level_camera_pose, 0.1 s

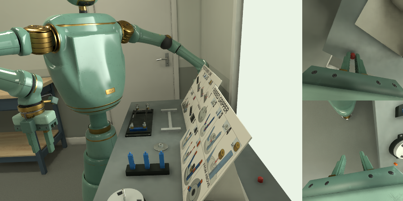R -370 337 576, 0 100 -1, 100 0 -9, 42. L 319 477 1376, 0 100 0, -97 0 -26, 15. Base. Camera 508, -3 33 94, 100 8 0
R407584394500600499600500491042 L580619594500600500403500474015 B500500500

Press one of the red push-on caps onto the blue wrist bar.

L574614594500600500403500474000
